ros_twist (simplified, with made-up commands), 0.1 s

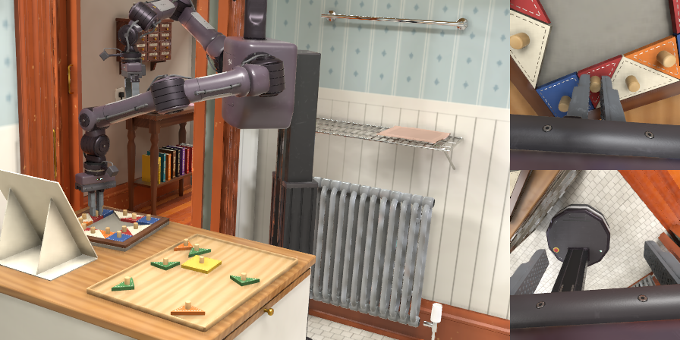R 423 -162 338, -4 4 -100, 10 -99 -4, 110. L 555 101 36, 0 1 -100, 89 45 0, 11. Base. Camera 631 2052 682, -27 -93 -25, -96 27 5

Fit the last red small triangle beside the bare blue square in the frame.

right_twist: {linear: {x: 0.000, y: 0.000, z: 0.000}, angular: {x: 0.00, y: 0.00, z: 0.00}}
right_gripper: {position: 0.110}
left_twist: {linear: {x: 0.000, y: 0.000, z: 0.000}, angular: {x: 0.00, y: 0.00, z: 0.00}}
left_gripper: {position: 0.024}
cmd_vel: {linear: {x: 0.000, y: 0.000}, angular: {z: 0.00}}
